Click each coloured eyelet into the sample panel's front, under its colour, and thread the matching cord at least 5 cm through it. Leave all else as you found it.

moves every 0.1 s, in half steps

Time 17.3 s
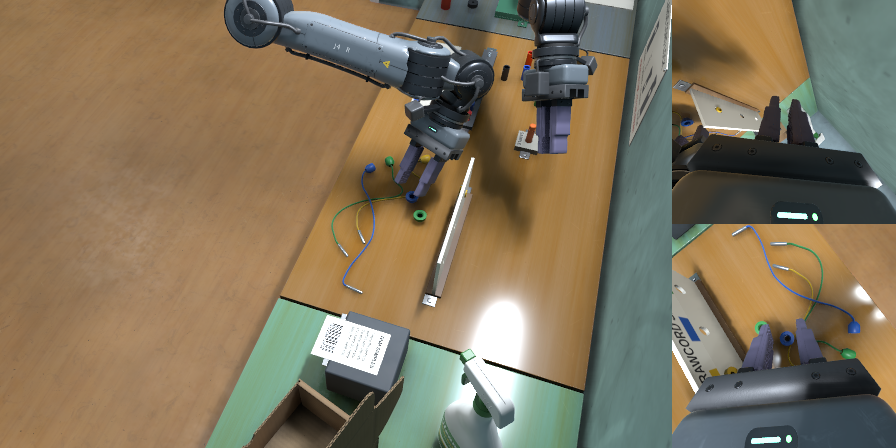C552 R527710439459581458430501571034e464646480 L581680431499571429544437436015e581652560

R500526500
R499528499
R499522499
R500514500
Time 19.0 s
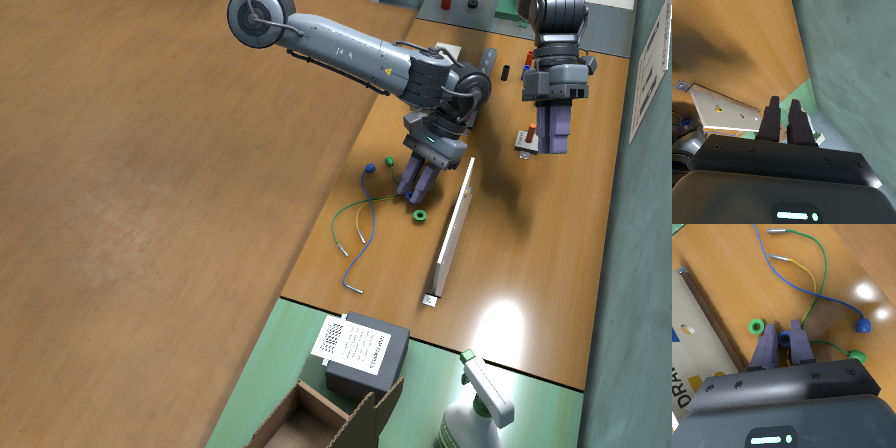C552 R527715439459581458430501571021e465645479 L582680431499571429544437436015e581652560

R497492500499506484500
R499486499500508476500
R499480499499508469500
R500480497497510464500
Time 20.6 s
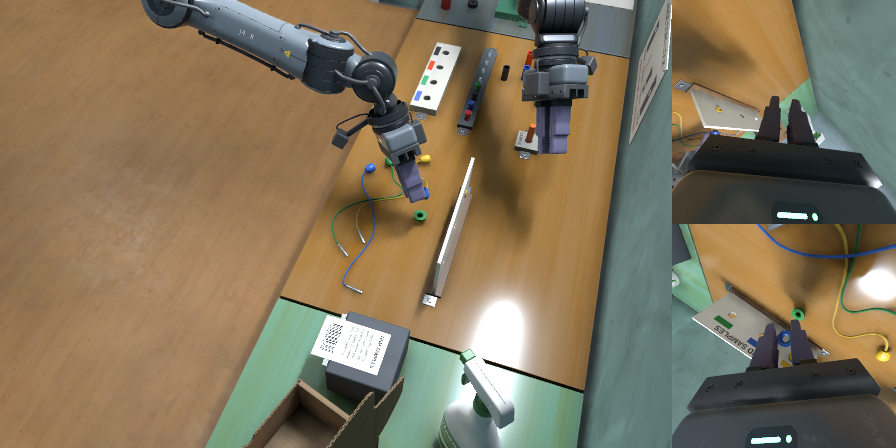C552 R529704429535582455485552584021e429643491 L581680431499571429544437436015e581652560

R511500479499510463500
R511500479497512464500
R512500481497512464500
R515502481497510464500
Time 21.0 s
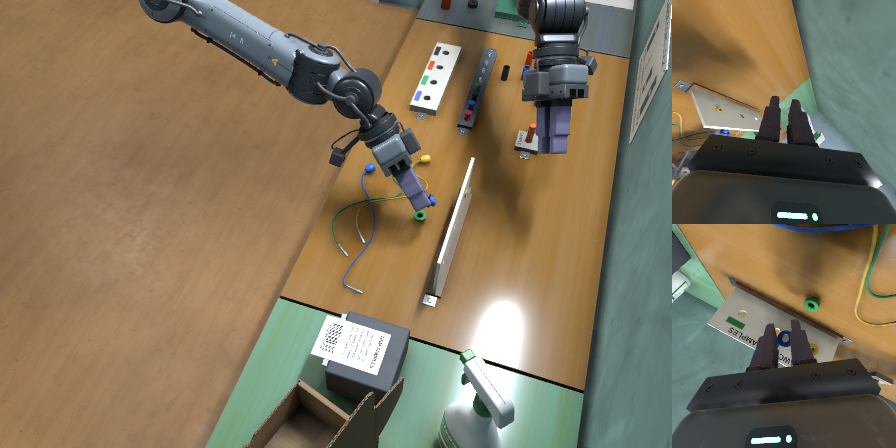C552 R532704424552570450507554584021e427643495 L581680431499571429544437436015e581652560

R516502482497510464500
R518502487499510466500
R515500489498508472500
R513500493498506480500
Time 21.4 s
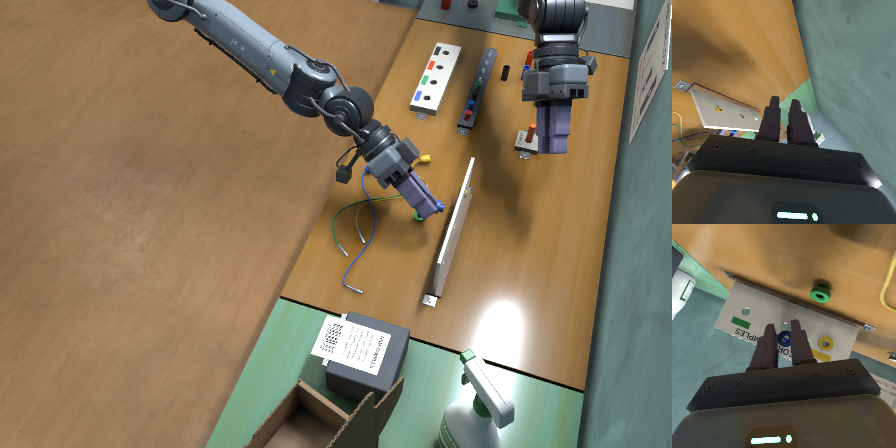C552 R535704421564555446526551582021e429645499 L581680431499571429544437436015e581652560

R507500496498504489500
hold
R500500500
hold
hold
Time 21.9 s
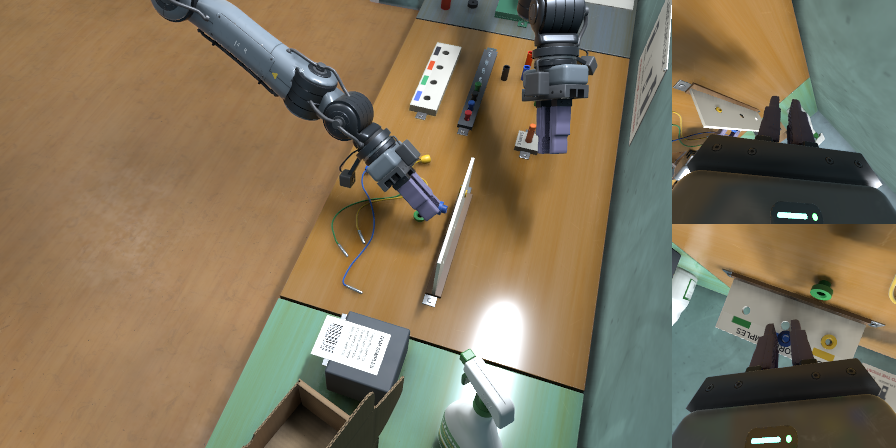C552 R536704421565551444530551581021e430646500 L581680431499571429544437436015e581652560

hold
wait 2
R500506497
R502512493
R502518487
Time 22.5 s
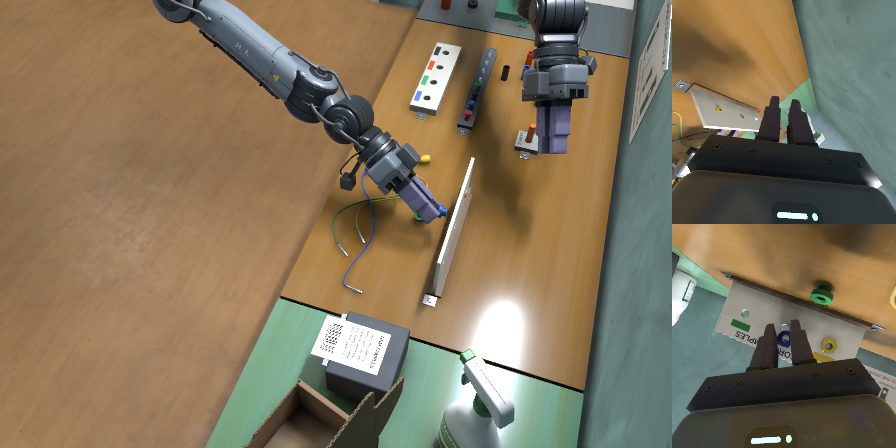C552 R536706420566551444530550581021e431646500 L581680431499571429544437436015e581652560

R502520485
R505516487
R510510491
R512506492
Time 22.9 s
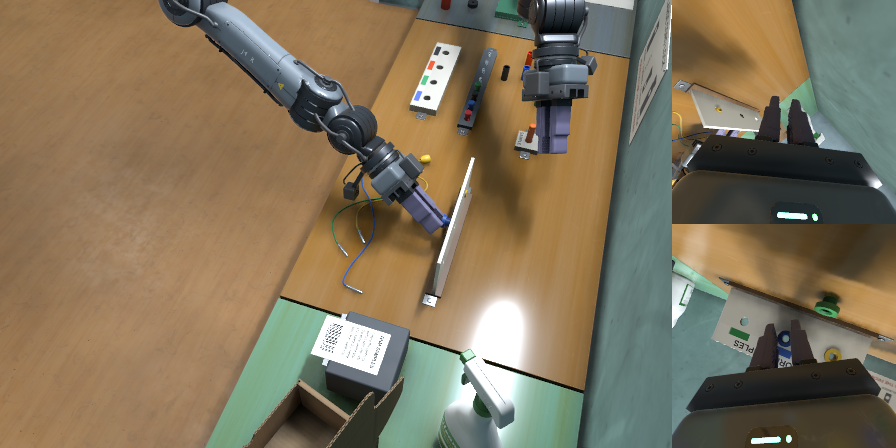C552 R538709417566551444530551581021e434647498 L581680431499571429544437436015e581652560

R512502495
R513500496
R512500495
R507500496
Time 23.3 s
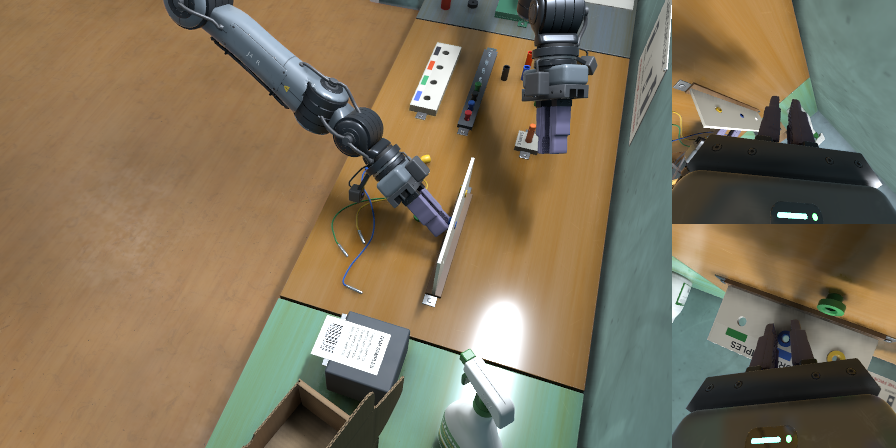C552 R540709416565551444530551581021e436648497 L581680431499571429544437436015e581652560

hold
hold
R511496498
R519494494
R529492490
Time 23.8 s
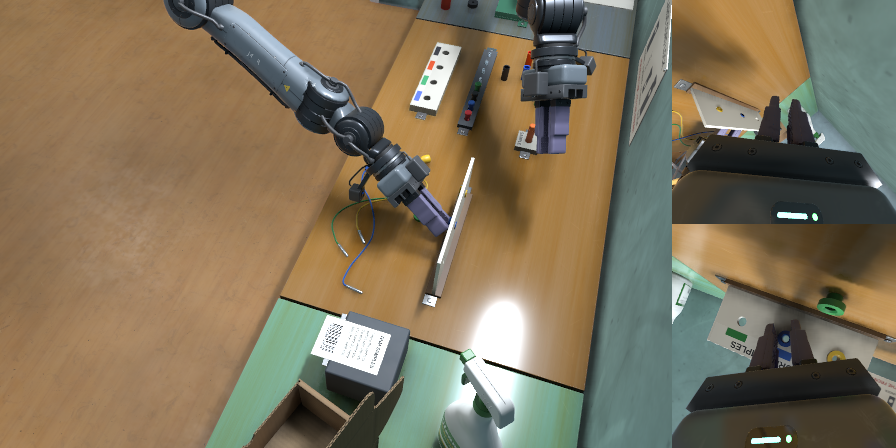C552 R540709416565552444530551581021e437648497 L581680431499571429544437436015e581652560

R535488487
R539488486
R536488486
R524492491
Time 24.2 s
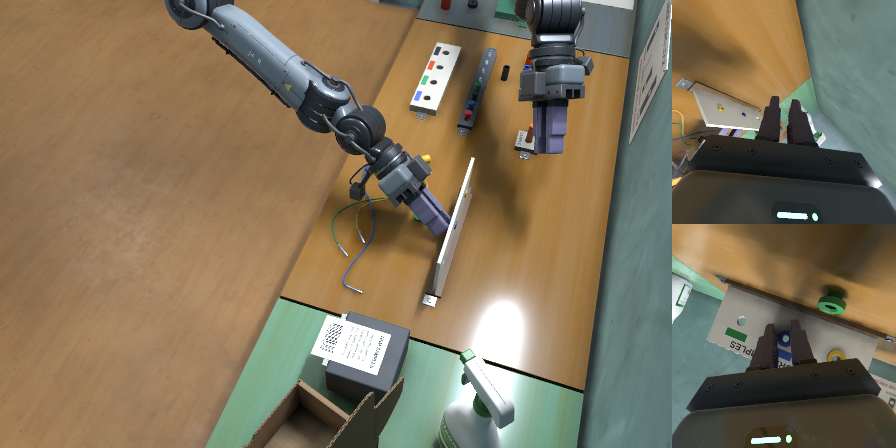C552 R540709416564553444530550581021e438648496 L580680431499571429544437436015e581652560

R509498498
R500500500
R497502503
R497504503
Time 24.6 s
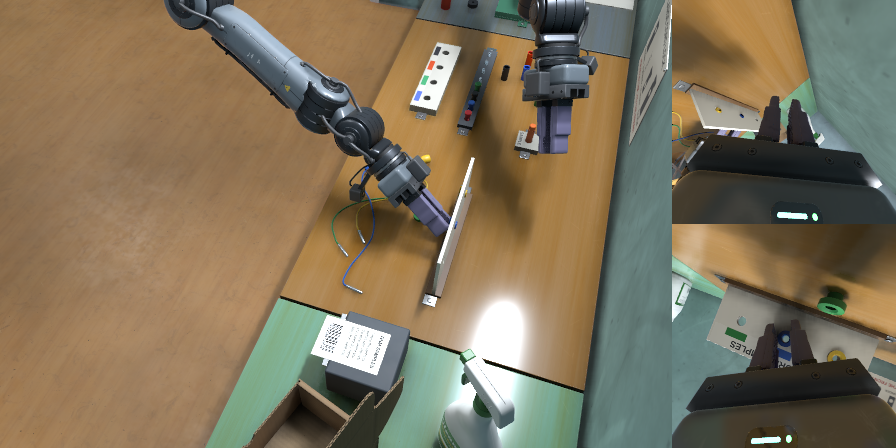C552 R540709416565551444530551581021e437648497 L582680431499571429544437436015e582652560

hold
hold
R497504503500500500513
hold
hold
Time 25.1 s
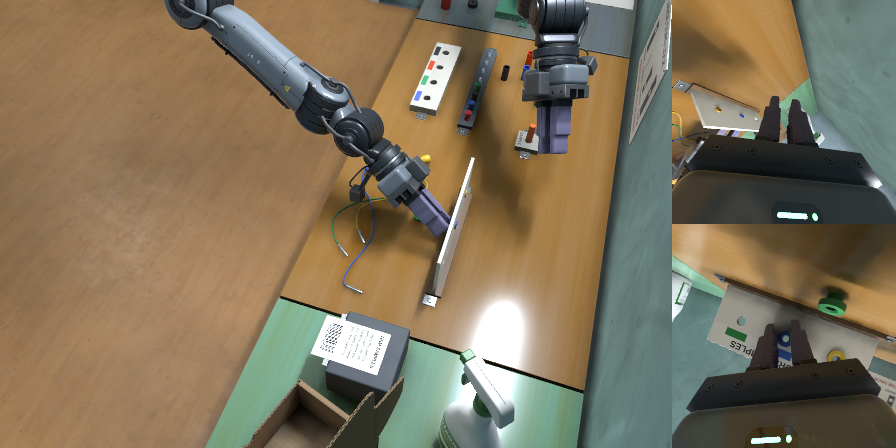C552 R540709416565551444530551581024e437648497 L582680431499571429544437436015e581652560

hold
hold
hold
R497498500500498503500
R496498501500496506500
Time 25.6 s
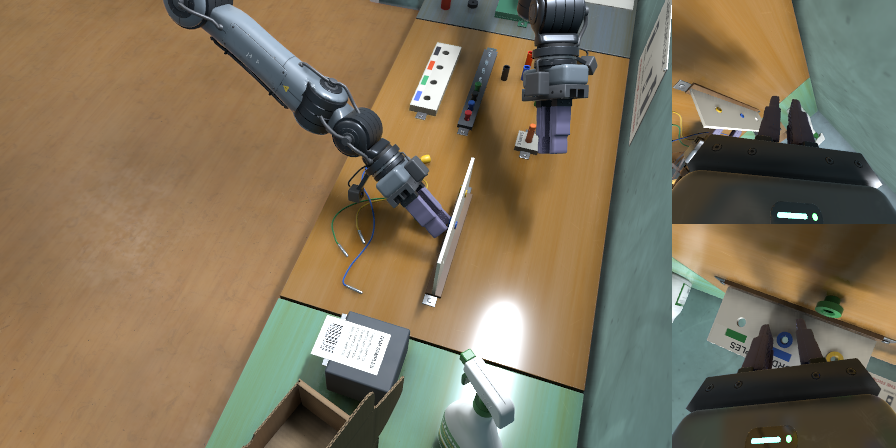C552 R540710416565551444529551581034e436647497 L582680431499571429544437436015e581652560

R493498501499494514500
R490498504498490524500
R487496504497486530500
R484494504497484532500
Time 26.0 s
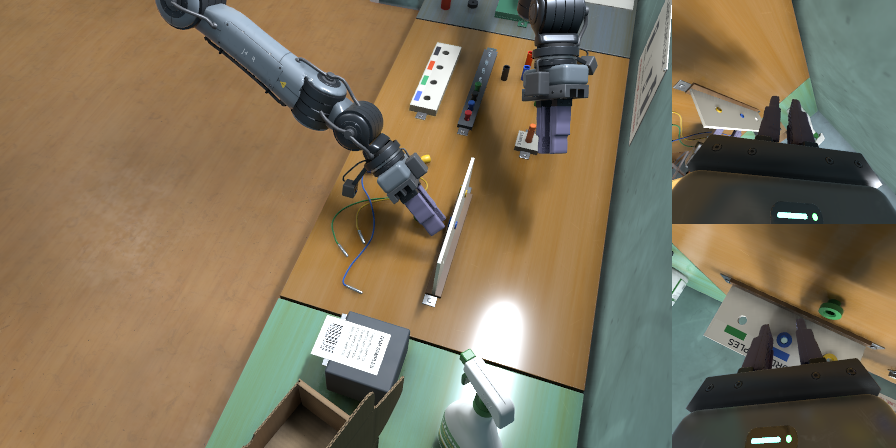C552 R537709417560560448515556582034e433646493 L581680431499571429544437436015e581652560

R486496505496484534500
R487496504496484534500
R486496505496484534500
R486494505496484534500
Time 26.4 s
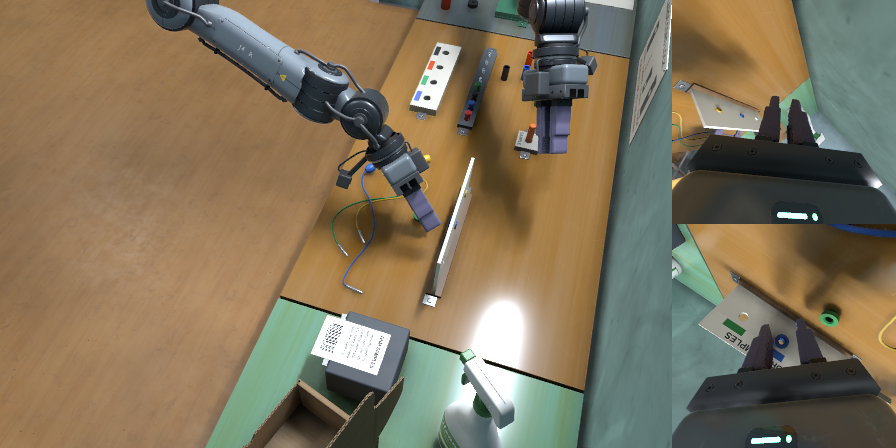C552 R534708418549573452490559580034e432643488 L581680431499571429544437436015e581652560

R488494505497486532500
R490496507498486534500
R488496508497484535500
R488496508496484534500
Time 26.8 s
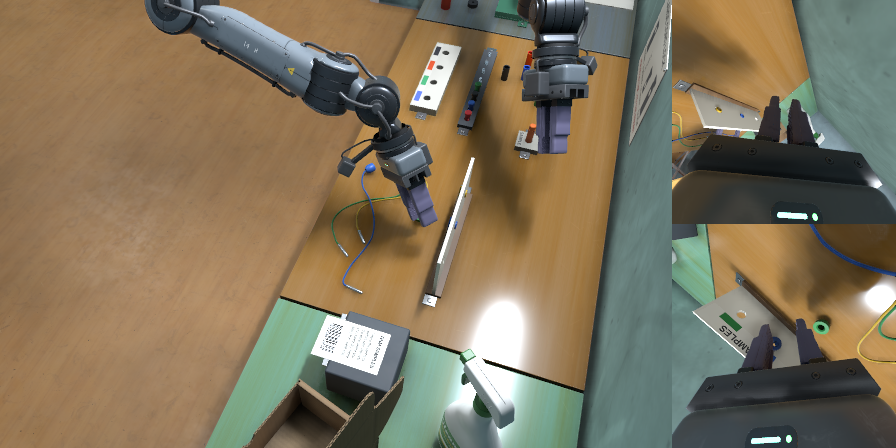C552 R531707419534582455466556576034e433641482 L582680431499571429544437436015e581652560

R490496509497484532500
R492496510497484532500
R494496511496484534500
R494498511497486535500
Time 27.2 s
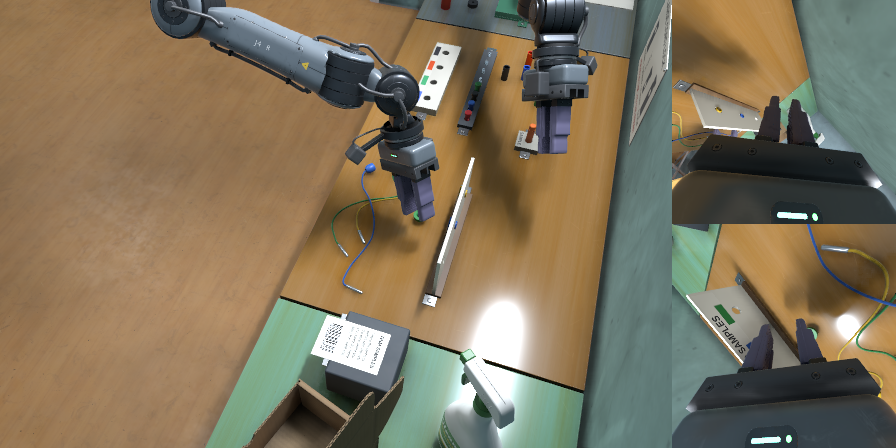C552 R529706422518588455444547568034e437640478 L581680431499571429544437436015e581652560

R497498511497486535500
R499500511496484534500
R501500513497484532500
R502502514497486532500
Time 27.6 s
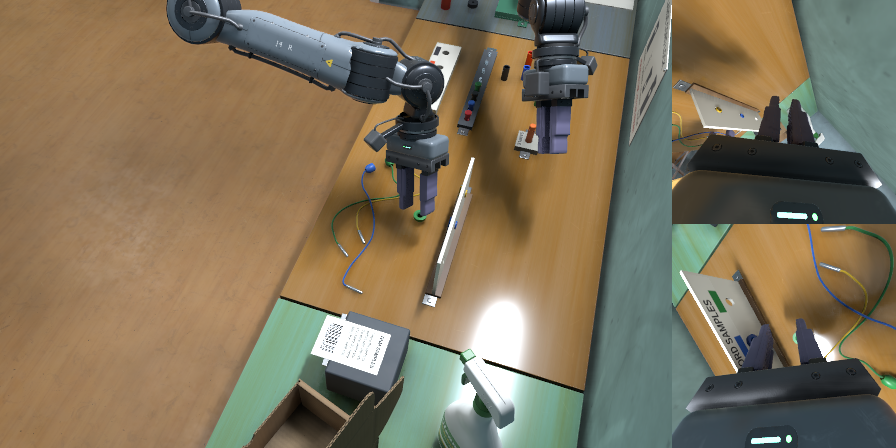C552 R529706424501589454426531559034e445640474 L581680431499571429544437436015e581652560

R504504513496486534500
R505504509496484534500
R505506509497484532500
R505508506497486532500
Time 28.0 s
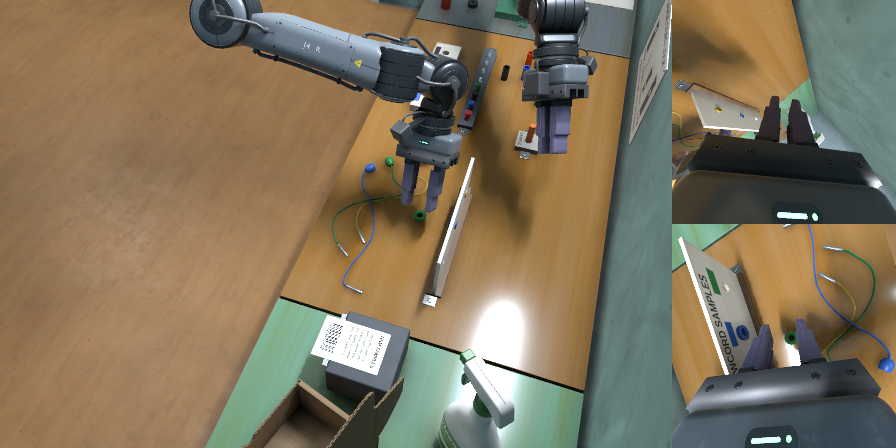C552 R530707427484585450414513549034e454640471 L581680431499571429544437436015e581652560

R504510504497488527500
R501506501498492518500
R499504501498496510500
hold
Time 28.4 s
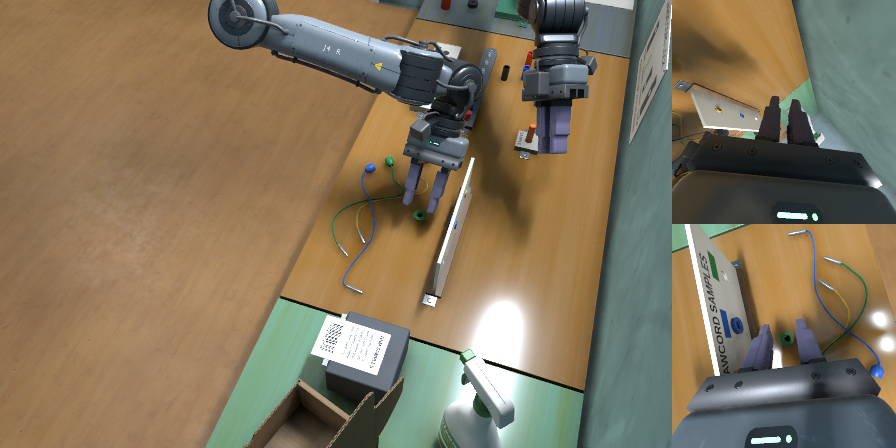C552 R530708427475581447410500543034e460640470 L581680431499571429544437436015e581652560

hold
hold
hold
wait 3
R500510500
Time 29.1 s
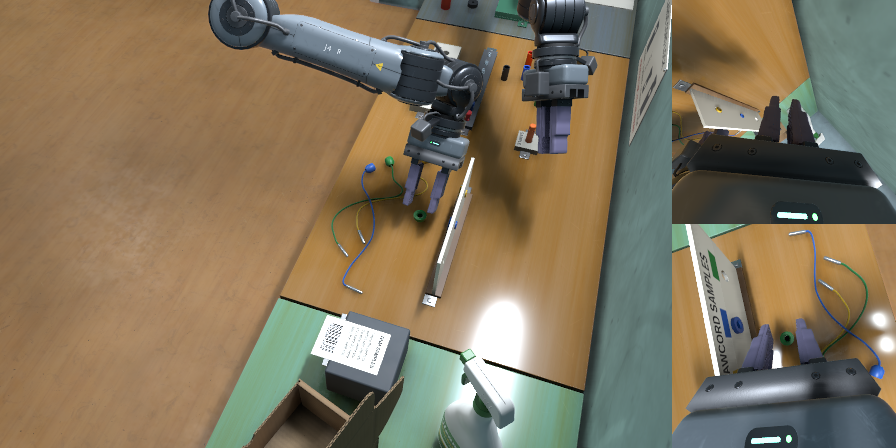C552 R530709427475581447410501543034e460640470 L581680431499571429544437436015e581652560

R500518500
R501526499
R501530499
R500522500
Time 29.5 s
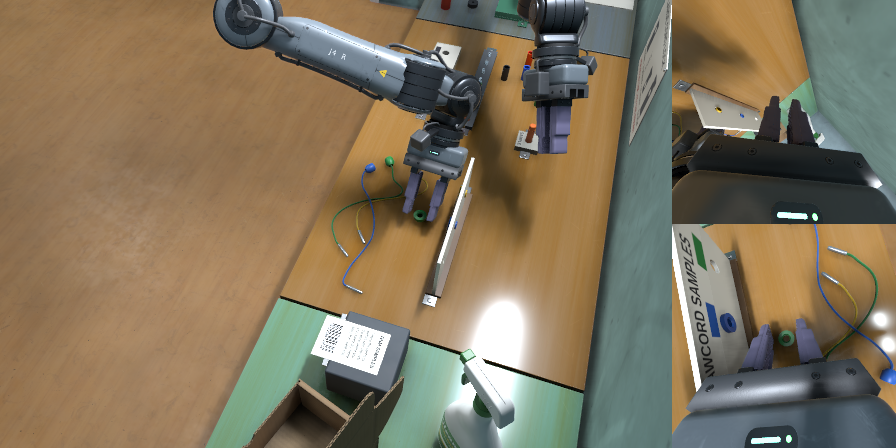C552 R530714427475581447410500543034e462639468 L581680431499571429544437436015e581652560

R500514500
hold
hold
hold
R499500501501500501466
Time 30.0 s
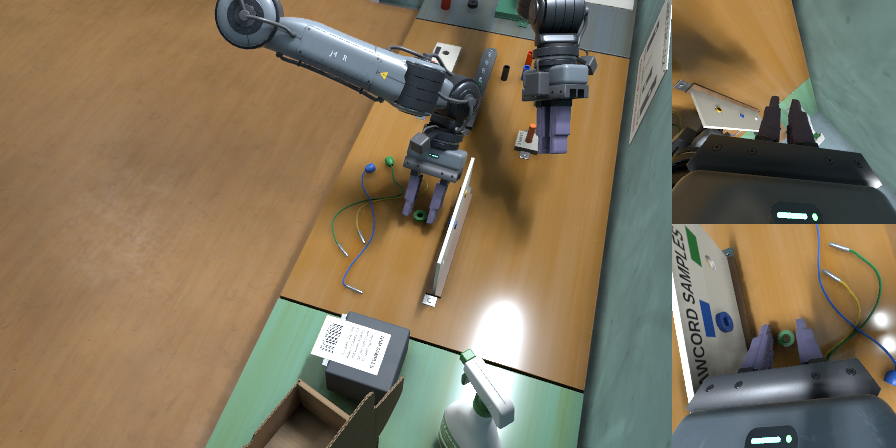C552 R530715427475581447410500543034e463639468 L581680431499571429544437436015e581652560

hold
hold
hold
hold
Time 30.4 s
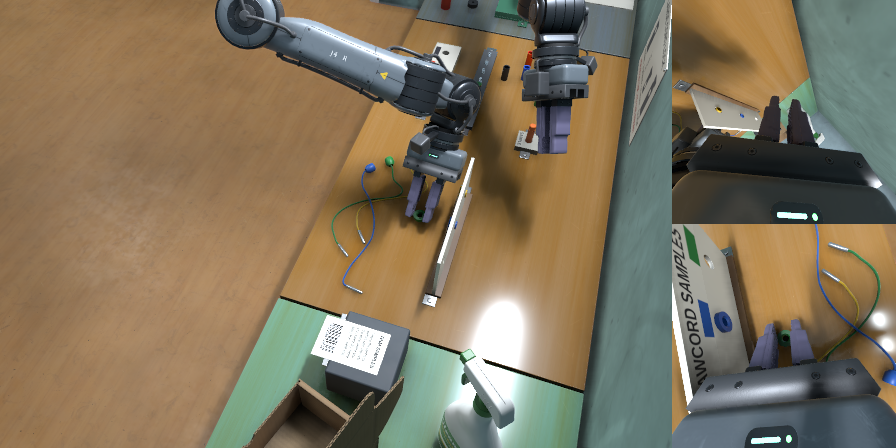C552 R530716427475581447410500543022e463639468 L581680431499571429544437436015e581652560

hold
R501498499500502497500
R500494500500504492500
R497490500502506485500
R496486498502510476500
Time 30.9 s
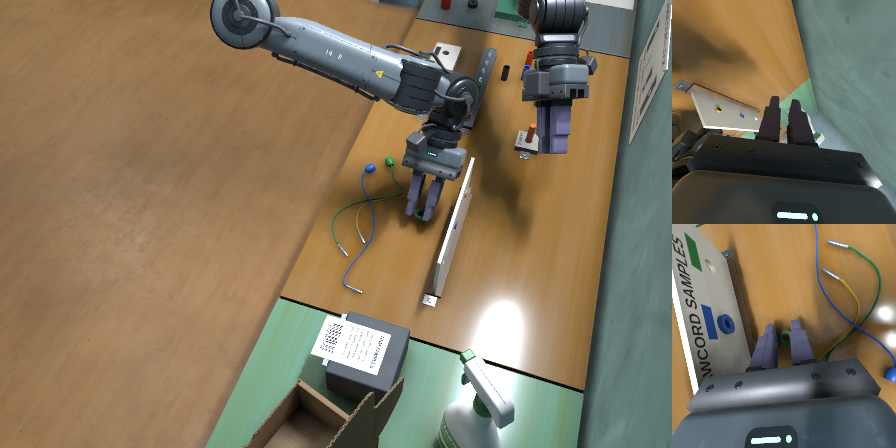C552 R530714427478583448411505545022e460639469 L582680431499571429544437436015e581652560

R497482497503514470500
R496480496504516469500
R496478493504516466500
R495480488504516466500
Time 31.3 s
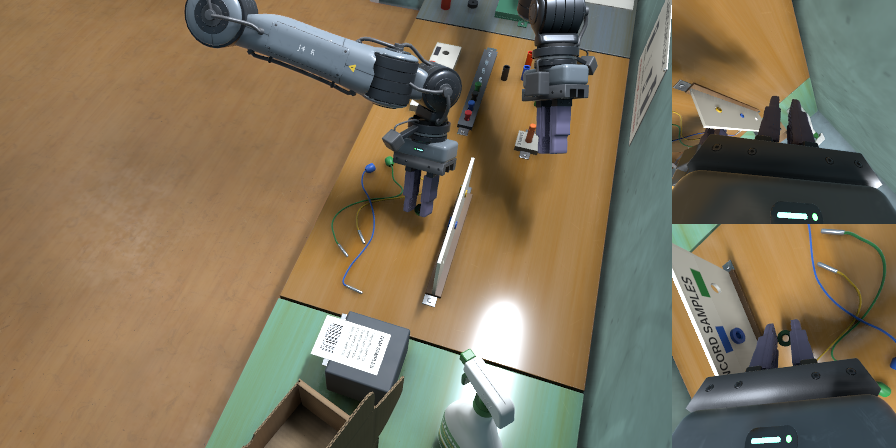C552 R530710426493588453420524556022e450640472 L582680431499571429544437436015e581652560

R495482486503516468500
R495484486502516466500
R494488484503514465500
R494490481504514466500
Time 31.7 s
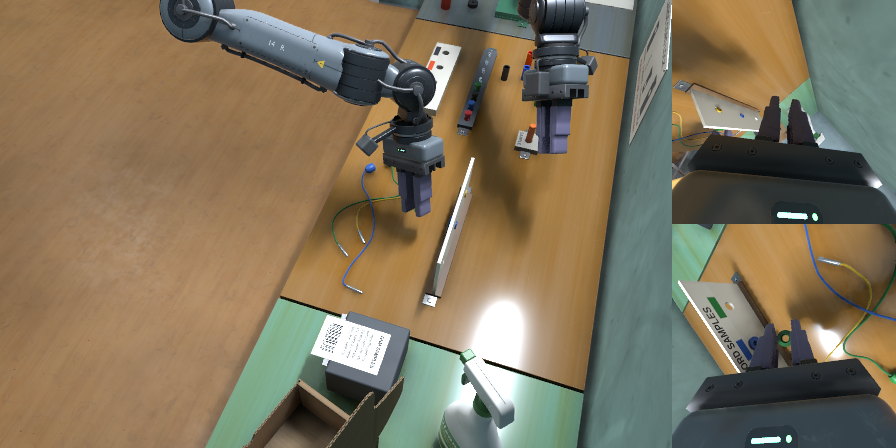C552 R528706423510589455436541565022e440640475 L581680431499571429544437436015e581652560

R495490480504516466500
R494492478504516466500
R494494478503514468500
R495496477503516468500
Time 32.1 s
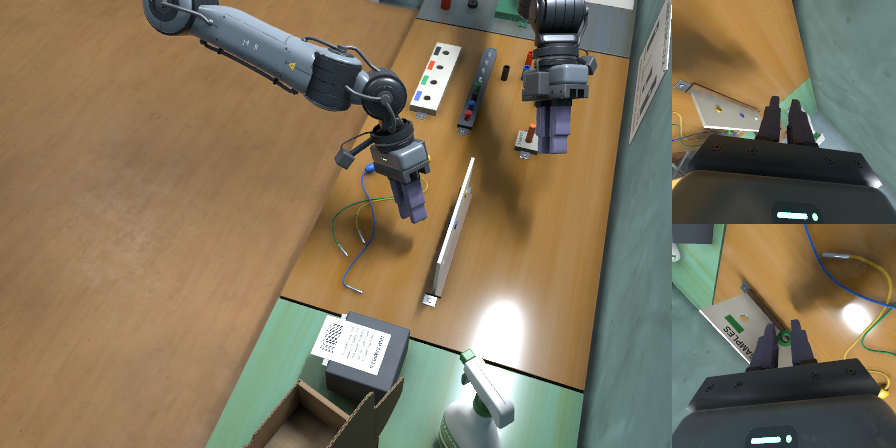C552 R527705418527585456456552573022e433640480 L581680431499571429544437436015e581652560

R497498479504516466500
R495498477504516466500
R497498476503516465500
R498500477502516466500
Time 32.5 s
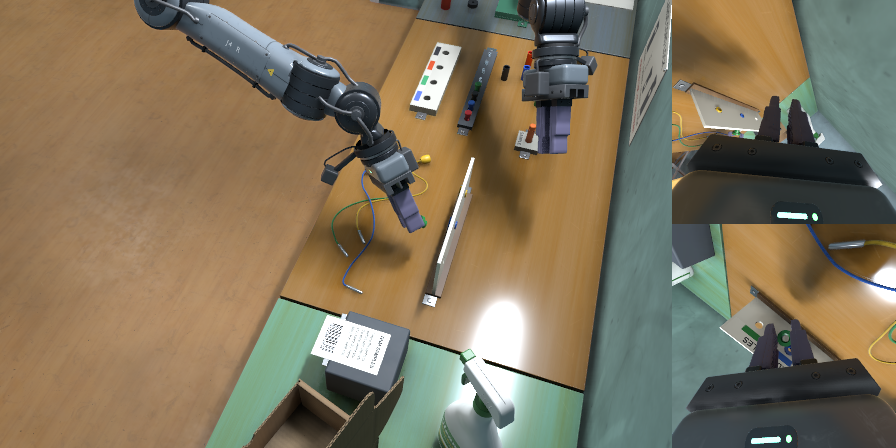C552 R526704413543578454480558579022e429640484 L581680431499571429544437436015e581652560

R498500477503516468500
R501500477504514466500
R504500478504514466500
R507502478504516466500
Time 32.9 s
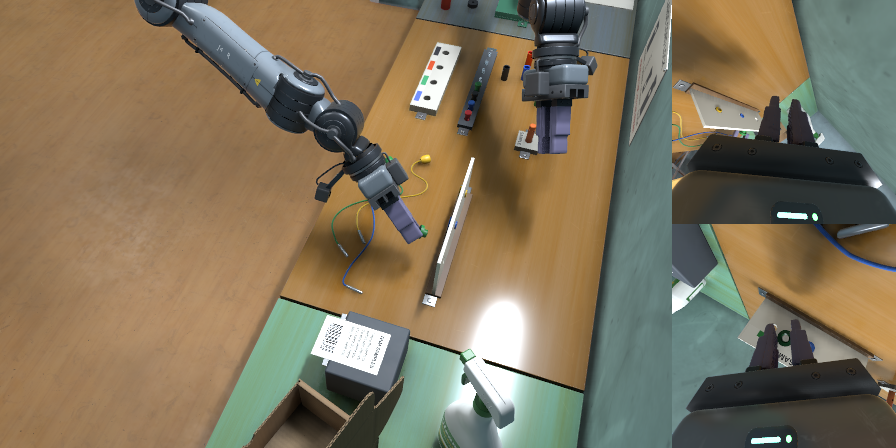C552 R527704408556566451504557582022e428641488 L581680431499571429544437436015e581652560

R508502479503516468500
R511502482501516469500
R512500486503512473500
R512500492502508482500
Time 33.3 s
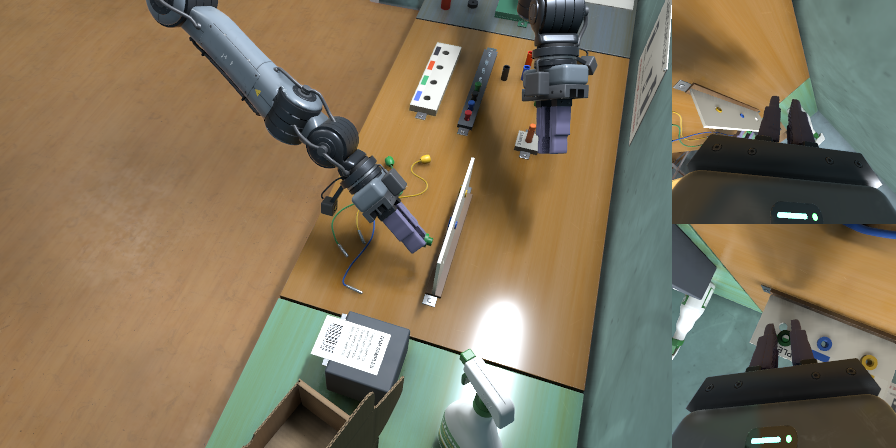C552 R529705404564554446526551582022e431644492 L582680431499571429544437436015e581652560

R506500495502506490500
R503502500500502497500
hold
hold
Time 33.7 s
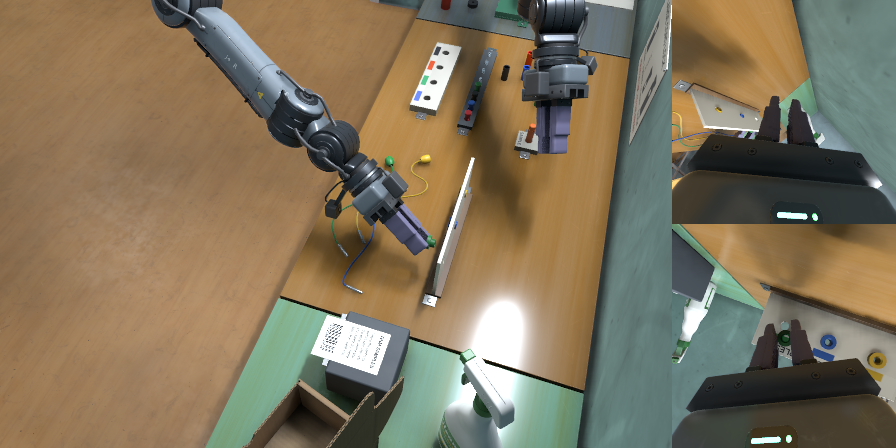C552 R530705404565551444530550581022e433645493 L581680431499571429544437436015e581652560

hold
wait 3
R502504496
R500510492
R502516487
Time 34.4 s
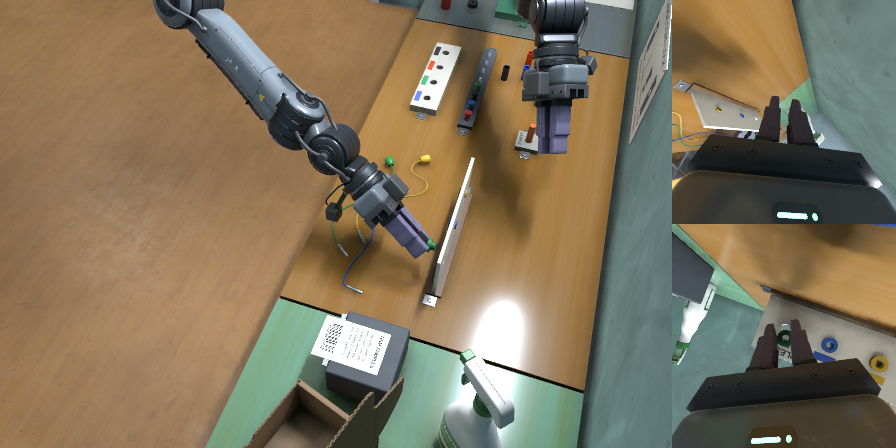C552 R530706402566551444530550581022e433645492 L581680431499571429544437436015e581652560

R501520486
R505516487
R509510492
R512504495
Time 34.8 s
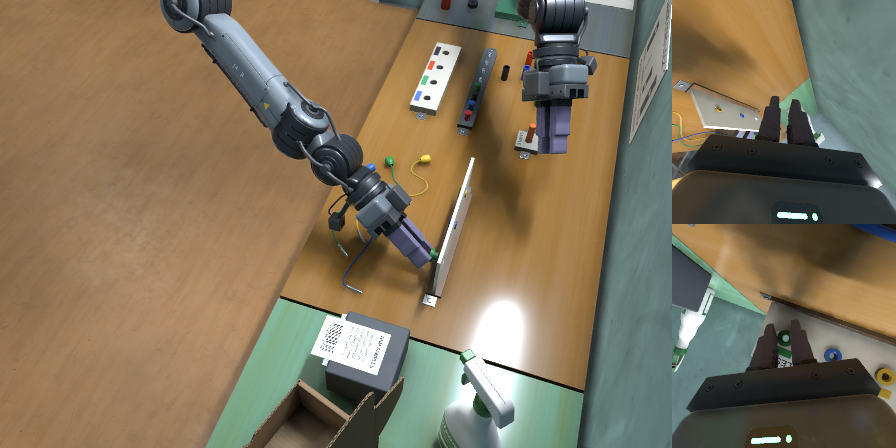C552 R532709400566551444530550581022e437646490 L581680431499571429544437436015e581652560

R513502493
R510500493
R512500495
hold
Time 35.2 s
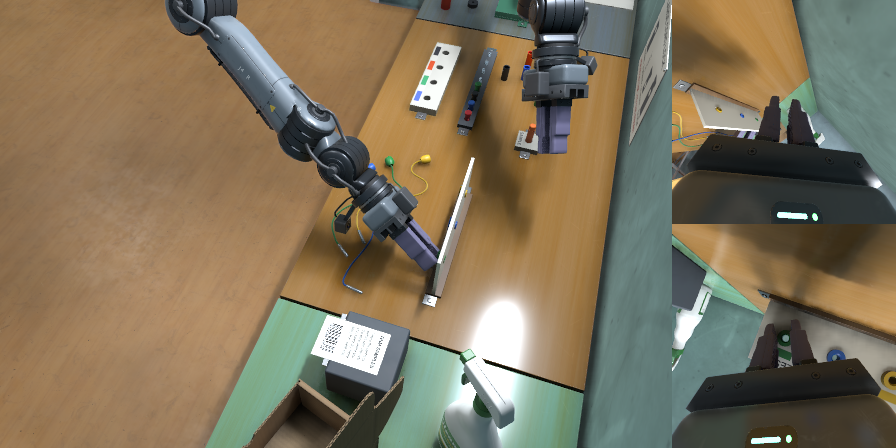C552 R534709399565551444530550581022e439646489 L581680431499571429544437436015e581652560

hold
R501500499
hold
R504498499
R510496496
R520494492
R527490488
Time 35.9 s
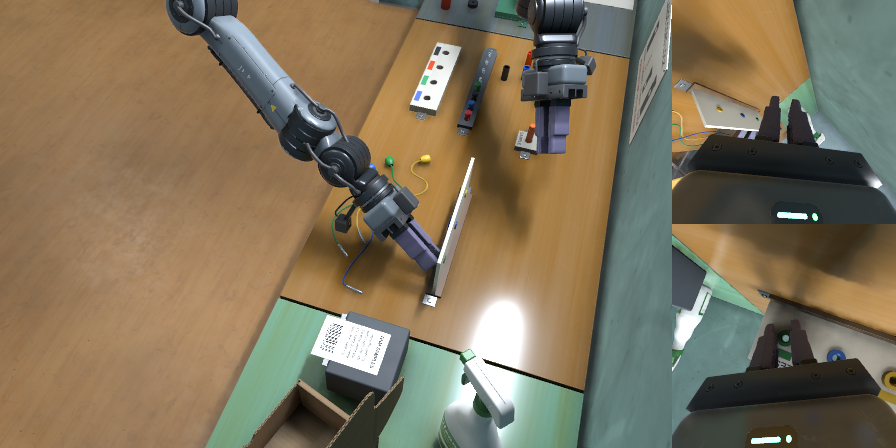C552 R534709399565552444530550581022e440646488 L581680431499571429544437436015e581652560

R535488487
R536488486499500496500
R533488486
R522492491
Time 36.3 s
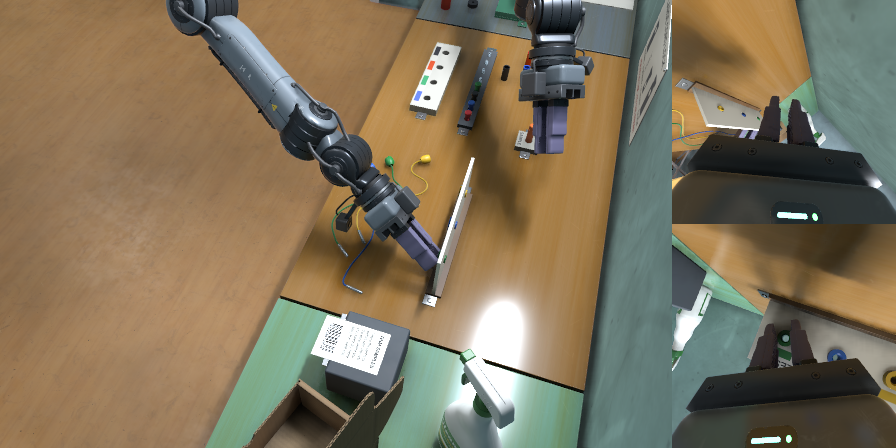C552 R534709399564553444530549582022e440646488 L580680431499571429544437436015e581652560

R507498496
R500500500
R496502501
hold
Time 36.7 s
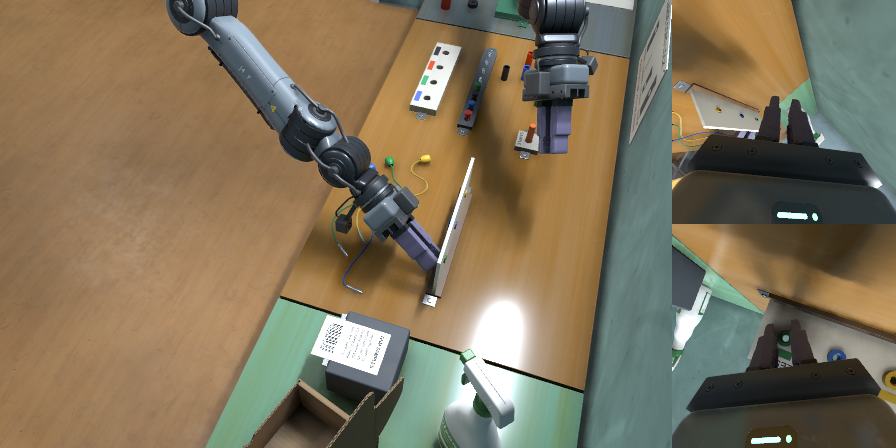C552 R534709399565551444530550581022e439646489 L582680431499571429544437436015e582652560

hold
R496502501500500500510
R496502501500500500507
hold
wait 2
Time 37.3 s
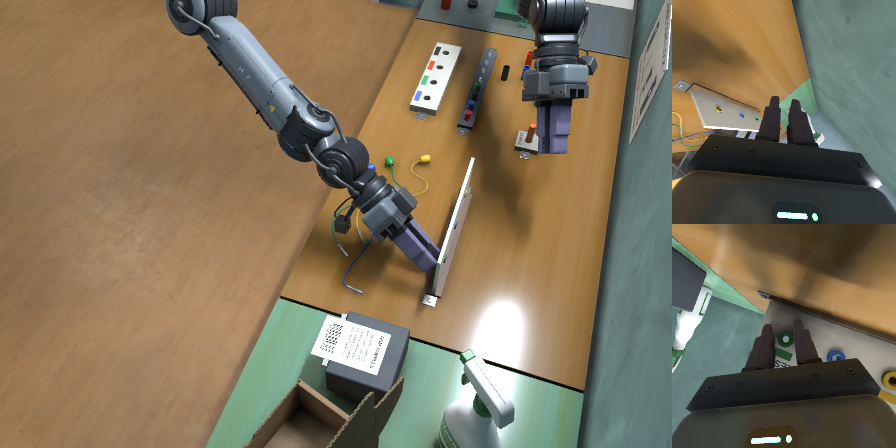C552 R533710399566551444530550581029e439646489 L581680431499571429544437436015e581652560

hold
R500500500
R493500504503502503500 L494506497499504499500
R484498506510504508500 L489512491497510500500
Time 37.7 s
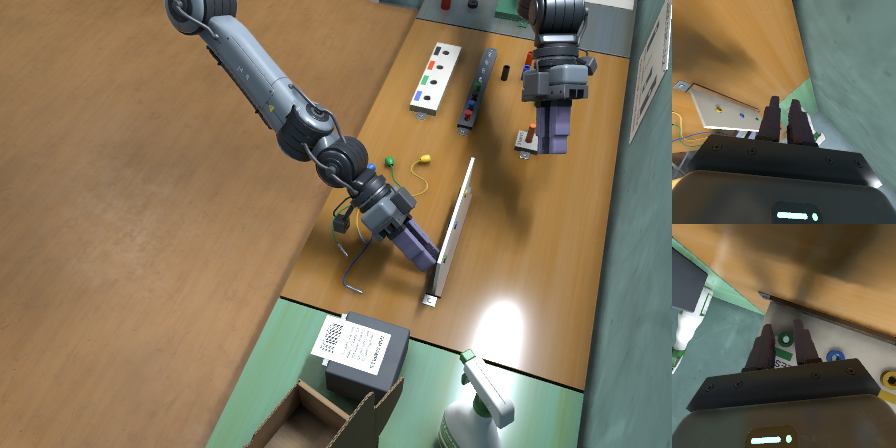C552 R533709399565552444531549581029e439646489 L581680430499571429543436436015e582652560

R474496507518508514500 L479520484494520500500
R464496505523512517500 L471528477492526500500
R457496507526514520500 L466534477490532501500
R454496506530514521500 L463538477490534501500
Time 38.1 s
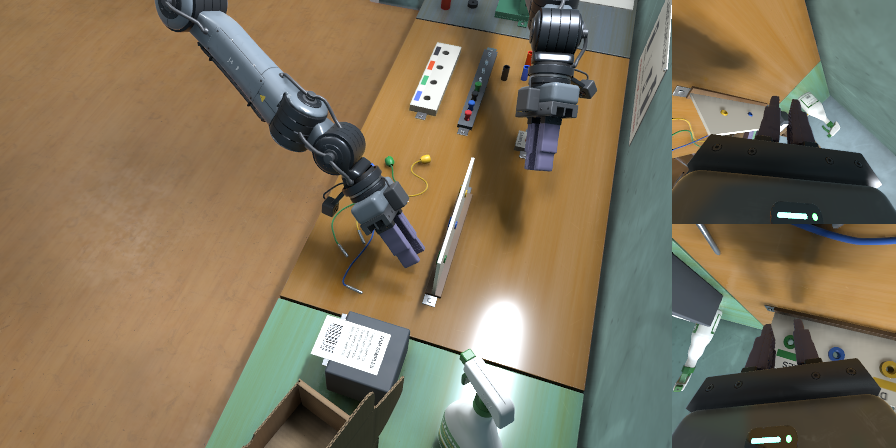C552 R525709401553568449532539586029e435644489 L575686426485567427530433433015e583653556

R455496501530514521500 L463536474490534501500
R452496495529514523500 L462536473490534498500e522506458
R455496492529512523500 L462536473490534498500
R457498491530512521500 L459536476490534501500
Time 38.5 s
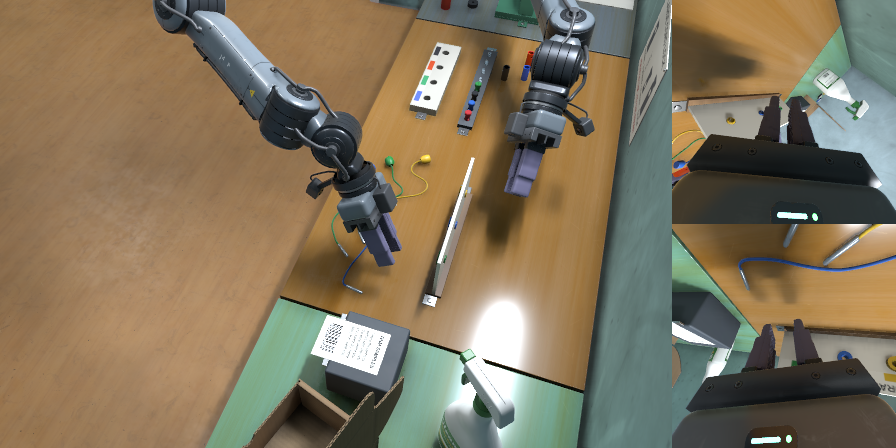C552 R515708401536585461536526590029e436643483 L567695420467561428512427433015e588654548

R458500487530514521500 L460536477490536501500
R458502487532514523500 L458536478489534499500
R460504485532514523500 L457532480490534498500
R460506485530514521500 L454532482492534500500
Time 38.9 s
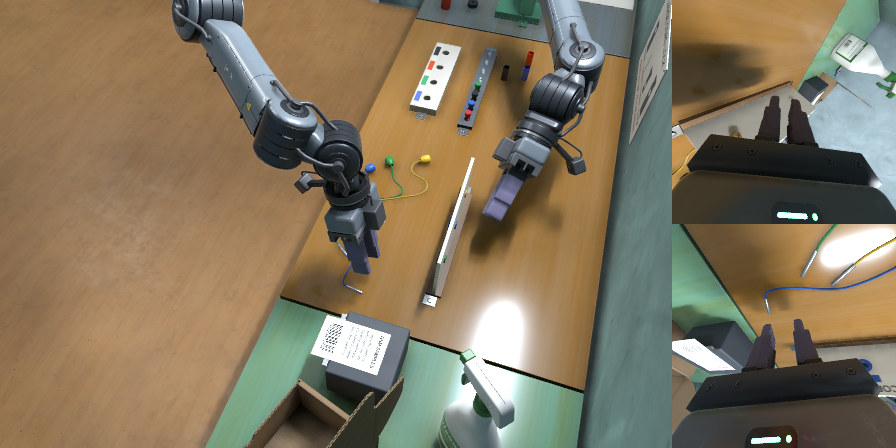C552 R505708398517596479542512590029e446640473 L557702415449556435495422438015e594654536

R464508484529514520500 L455528487492532500500
R468510486527512521500 L458524492492530500500
R479512492522510515500 L468516497493522498500
R490510495514506509500 L482508501496514498500
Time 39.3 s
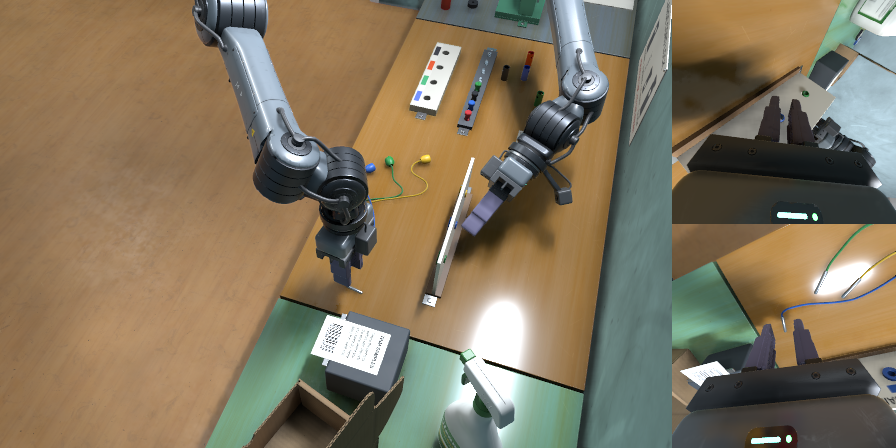C552 R499710394502600497550501587029e457633461 L549707413436552443482418445015e597652525

R494506500507502505500 L490504504
hold
hold
hold
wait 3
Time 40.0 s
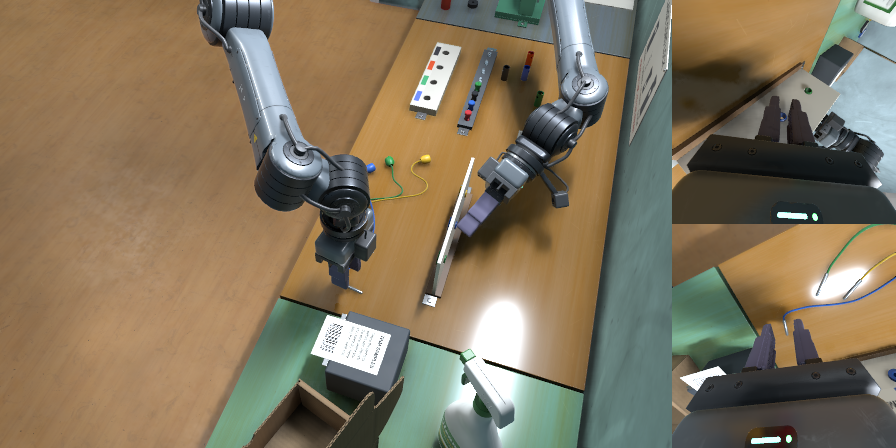C552 R498711394500600500550500586029e459632459 L547708413435552445480418446015e597652523

R497510503501500504494
R494522505504500507500
R494532505508500512500
R493534504508498515500
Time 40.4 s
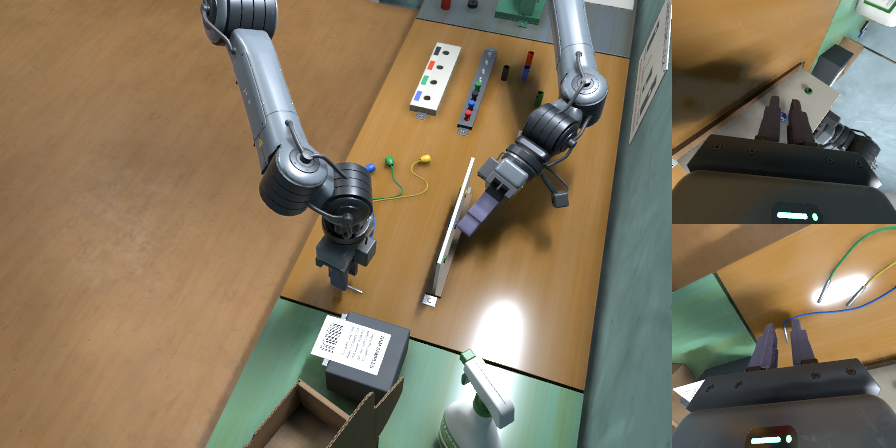C552 R497715395495600503551500586023e461630458 L547708413435552445480418446015e597652523

R496526501507498513500
R496516501504500510500
R500506500501500504500
hold
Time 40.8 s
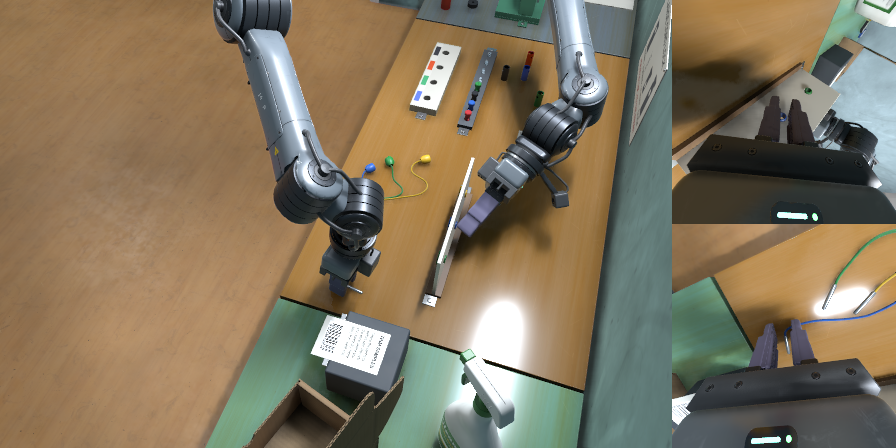C552 R496719395488599506550500587022e466628455 L547708413435552445480418446015e597652523

hold
R500502500500500500478
hold
hold
hold
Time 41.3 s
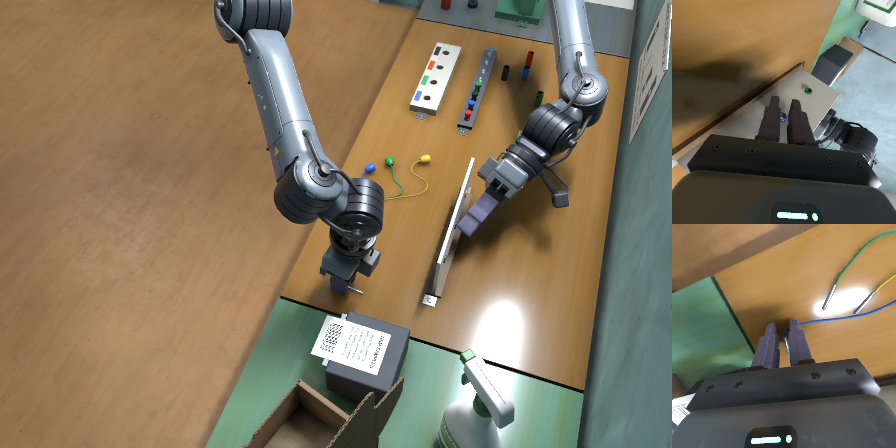C552 R496719395488599507550500587011e466627455 L547708413435552445480418446015e597652523

hold
hold
hold
hold
R500494503
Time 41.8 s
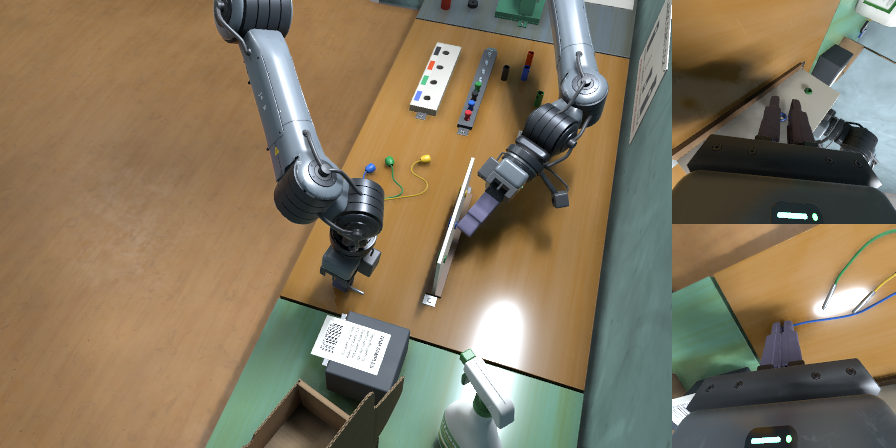C552 R496719395488599507550500587004e466627455 L547708413435552445480418446015e597652523

R501482504500498500500
R511466512500496500500
R525448521500494497500
R537446534500494497500e521526529
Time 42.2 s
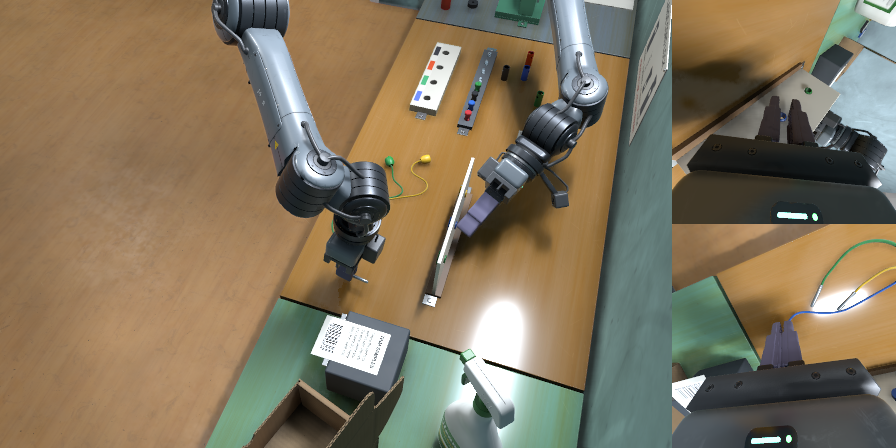C552 R499712398489599506547500588004e465630457 L547708413435552445480418446015e597652523

R548456543499494499500e547540549
R557470551499492499500e572550573
R564482558500492500500e577548584
R569494564501494499500e561538582
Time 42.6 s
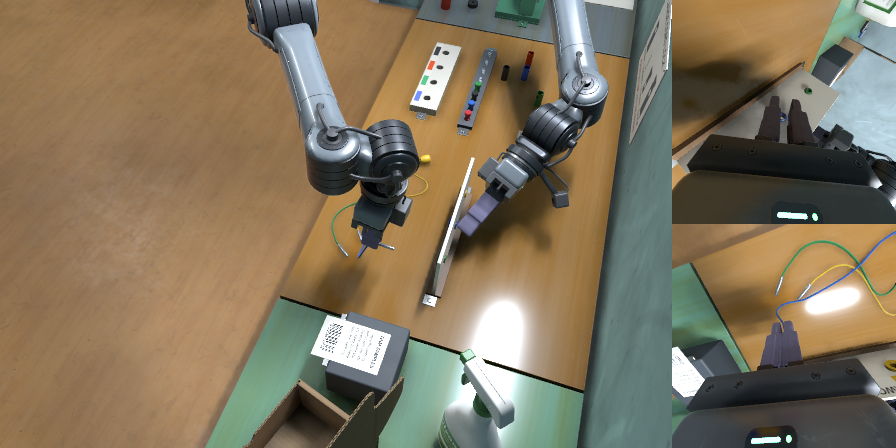C552 R510705409490599504543501591004e478639472 L547708413435552445480418446015e597651523

R574504560500492497500e537530567
R571510551499492499500e516522547
R563512537499492499500e506510524
R553512522500494497500
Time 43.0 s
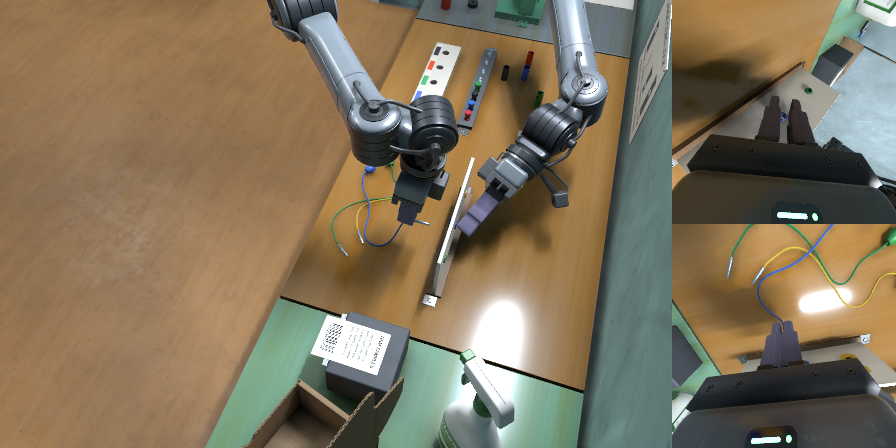C552 R526706420491600503537501593004e483644482 L547708413435552445480418446015e597651523

R534510510500496497500
R518506502
R507504499
hold
